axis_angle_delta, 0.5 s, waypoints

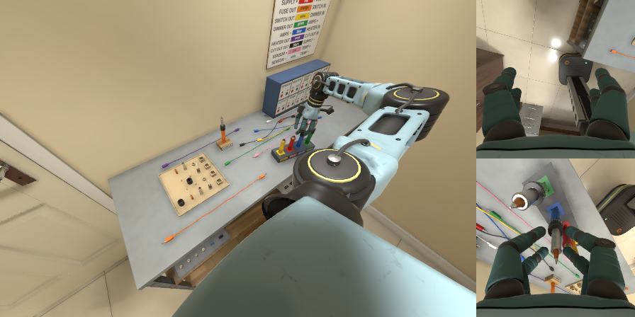R 232 -700 142, 8 6 -100, -57 82 0, 27, tips 18 -22 131, 19 22 131, -19 19 131, -19 -20 130. L 391 268 328, 0 0 -100, 0 -100 0, 112, tips 19 66 131, 19 -66 131, -19 -66 131, -19 66 131. Base. Head -52 50. Camera 100 -62 619, 40 -51 -76, -78 -62 0

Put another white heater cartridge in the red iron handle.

right position: 1.7 2.6 5.0; gripper: 2.3; thumb: 0.0 0.2 0.0; index: 0.0 -0.2 0.0; middle: 0.0 0.0 0.1; ring: 0.0 0.0 0.1
left position: 0.0 0.0 0.0; rotation: -0.96 0.17 0.23 0.1
base: 0.0 0.0 0.0
head: 0.1 0.0
